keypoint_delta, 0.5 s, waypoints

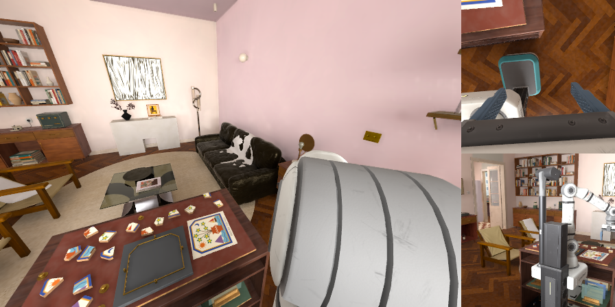R 213 475 388, 0 100 0, 93 0 38, 110. Base. Head -22 24. Camera 1572, 0 40 92, 100 0 0

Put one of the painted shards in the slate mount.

R500500500 B559500503
